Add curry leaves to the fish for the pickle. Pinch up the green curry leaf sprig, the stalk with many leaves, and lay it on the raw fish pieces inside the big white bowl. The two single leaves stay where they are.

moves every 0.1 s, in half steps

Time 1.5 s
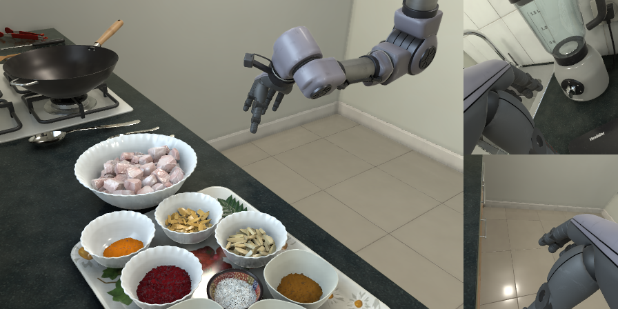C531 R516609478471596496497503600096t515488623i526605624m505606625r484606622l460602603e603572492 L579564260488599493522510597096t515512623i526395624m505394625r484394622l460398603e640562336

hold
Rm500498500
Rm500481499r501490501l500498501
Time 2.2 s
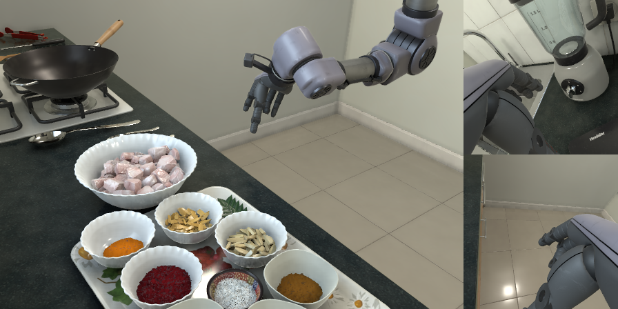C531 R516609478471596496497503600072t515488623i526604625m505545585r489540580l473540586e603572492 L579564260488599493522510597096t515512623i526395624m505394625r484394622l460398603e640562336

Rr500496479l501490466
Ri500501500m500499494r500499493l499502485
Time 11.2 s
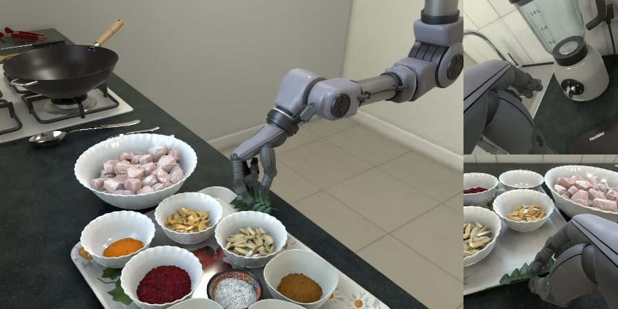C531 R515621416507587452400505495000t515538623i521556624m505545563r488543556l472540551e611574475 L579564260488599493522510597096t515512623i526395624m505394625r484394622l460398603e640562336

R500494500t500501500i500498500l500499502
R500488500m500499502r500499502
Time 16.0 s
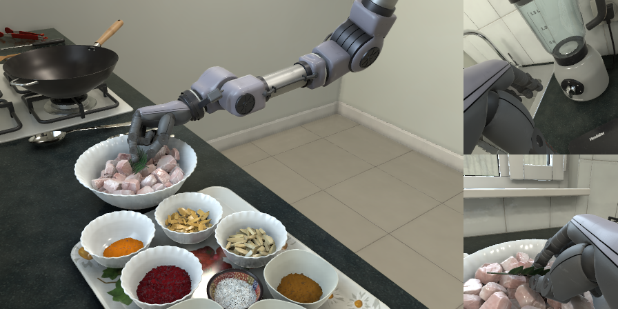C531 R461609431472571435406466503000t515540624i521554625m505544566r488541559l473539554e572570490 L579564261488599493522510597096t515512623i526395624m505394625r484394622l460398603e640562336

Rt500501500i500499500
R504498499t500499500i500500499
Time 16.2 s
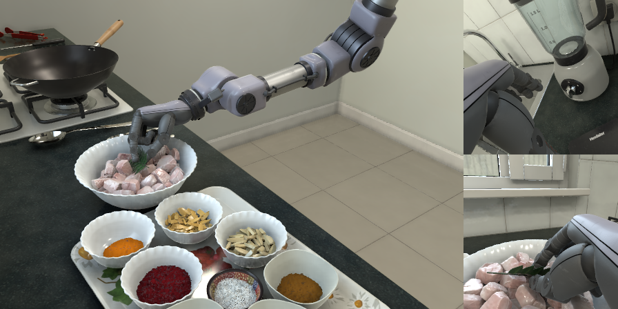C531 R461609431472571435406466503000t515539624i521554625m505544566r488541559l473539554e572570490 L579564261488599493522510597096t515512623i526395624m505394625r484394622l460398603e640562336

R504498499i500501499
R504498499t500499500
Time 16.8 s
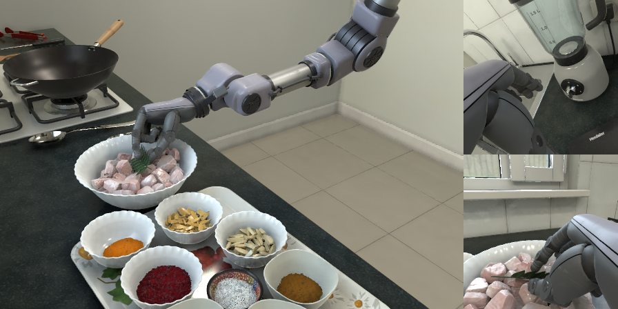C531 R464607431472571435406466503004t515534624i522560625m505544568r489541561l473538555e574570491 L579564260488599493522510597096t515512623i526395624m505394625r484394622l460398603e640562336

R536480505t500487500i501513500m500500505r500499505l500499504
R543468509t500487500i501513500m500500504r500500504l500500503
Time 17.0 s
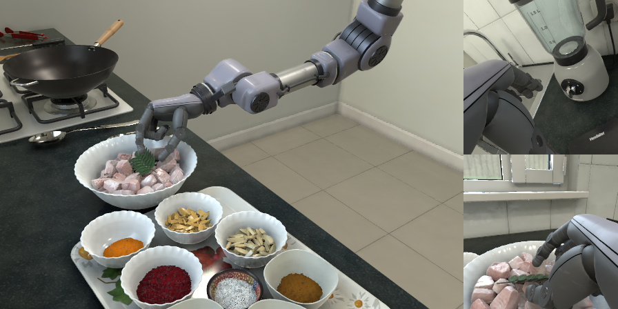C531 R468605431472571435406466503016t515525624i522569625m505544571r489540564l473538558e577570493 L579564261488599493522510597096t515512623i526395624m505394625r484394622l460398603e640562336

R546456513i500508500m500500503r500500502l500500502
R550444516
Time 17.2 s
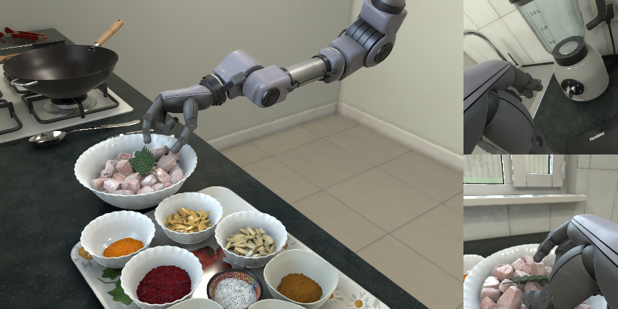C531 R473600433472571436406466503024t515520624i523574625m505544573r489540565l473538559e581570498 L579564260488599493522510597096t515512623i526395624m505394625r484394622l460398603e640562336

R550434516
R546430515
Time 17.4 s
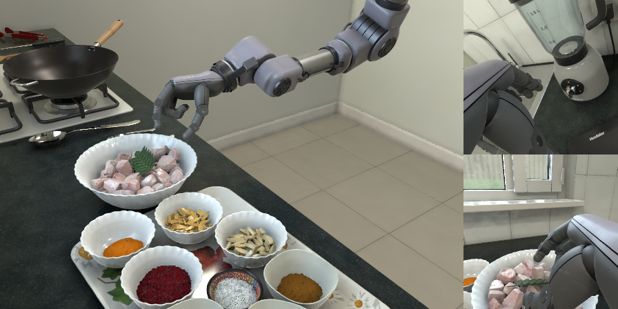C531 R478593434472571436406466503025t515519624i523574625m505543574r489540565l473538559e584568504 L579564260488599493522510597096t515512623i526395624m505394625r484394622l460398603e640561336

R537430513
R527438511
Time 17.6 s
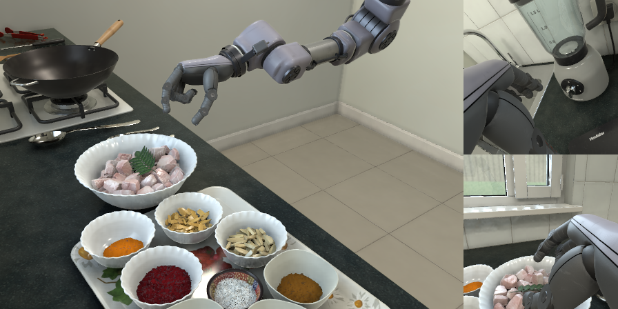C531 R482586436472571436406466503025t515518624i523574625m505543574r489540565l473538559e586565510 L579564261488599493522510597096t515512623i526395624m505394625r484394622l460398603e640561336

R518446506r500500501
R509456504
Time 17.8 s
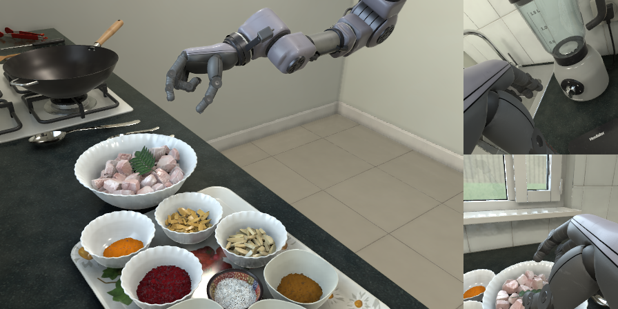C531 R483580436472571435406466503026t515518624i523574625m505543574r489540566l473538559e586563514 L579564261488599493522510597096t515512623i526395624m505394625r484394622l460398603e640561336

R504466501
R502482500
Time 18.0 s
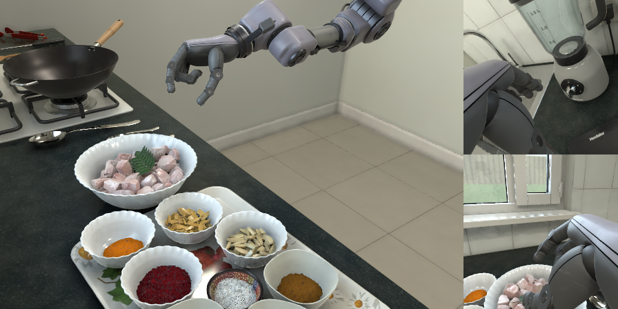C531 R484577436472571435406466503026t515518624i523574625m505543574r489540566l473538559e584561516 L579564261488599493522510597096t515512623i526395624m505394625r484394622l460398603e640562336

hold
R500500500
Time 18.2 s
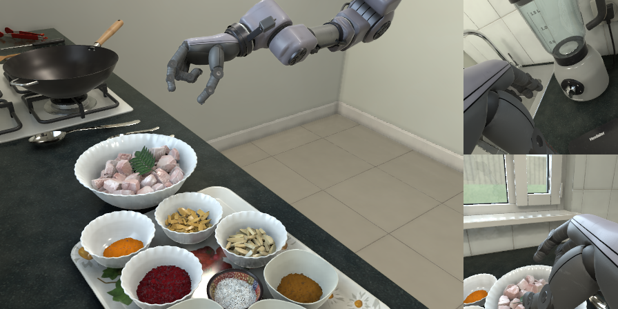C531 R484577436472571435406466503026t515518624i523574625m505543574r489540566l473538559e584561517 L579564260488599493522510597096t515512623i526395624m505394625r484394622l460398603e640562336

hold
hold
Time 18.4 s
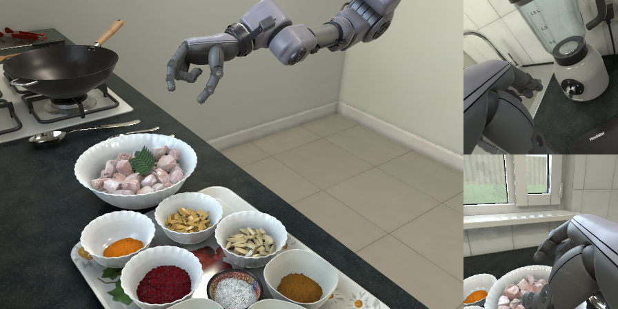C531 R484577436472571435406466503026t515518624i523574625m505543574r489540566l473538559e584561517 L579564261488599493522510597096t515512623i526395624m505394625r484394622l460398603e640562336

hold
hold
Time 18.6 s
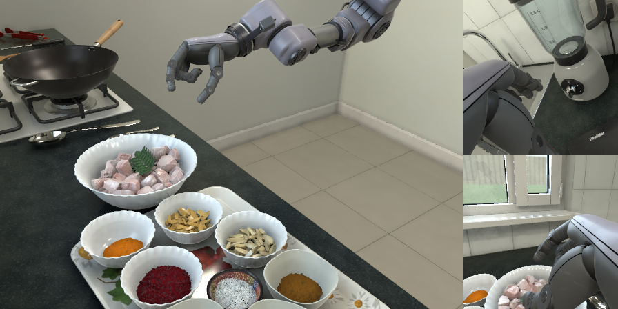C531 R484577436472571435406466503026t515518624i523574625m505543574r489540566l473538559e584561517 L579564260488599493522510597096t515512623i526395624m505394625r484394622l460398603e640562336

hold
hold
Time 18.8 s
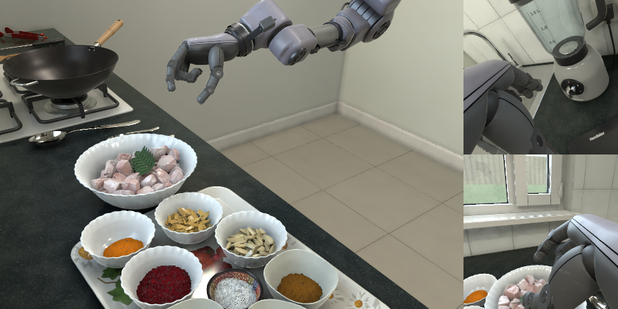C531 R484577436472571435406466503026t515518624i523574625m505543574r489540566l473538559e584561517 L579564261488599493522510597096t515512623i526395624m505394625r484394622l460398603e640562336

hold
hold
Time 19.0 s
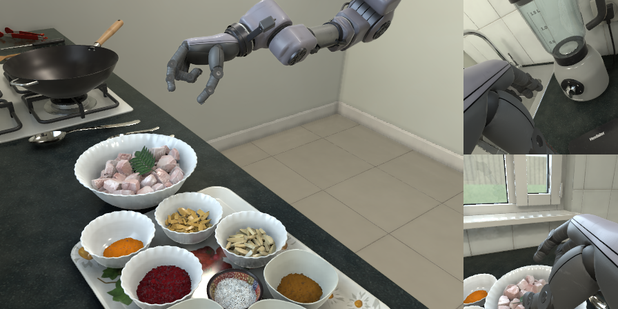C531 R484577436472571435406466503026t515518624i523574625m505543574r489540566l473538559e584561517 L579564261488599493522510597096t515512623i526395624m505394625r484394622l460398603e640562336

done
